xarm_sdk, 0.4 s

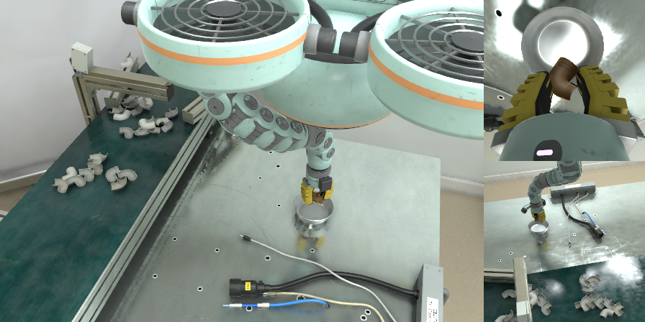R 5 -123 92, -5 4 -100, -81 -59 1, 31. Camera -83 837 1107, 23 -70 -68, -95 -31 -1
arm.set_servo_cartesian([4.6, -123.4, 92.5, 179.3, 3.7, -54.0])
arm.set_gripper_position(301)

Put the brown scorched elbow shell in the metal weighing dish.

arm.set_servo_cartesian([6.0, -125.9, 87.0, 179.3, 3.6, -54.0])
arm.set_gripper_position(251)
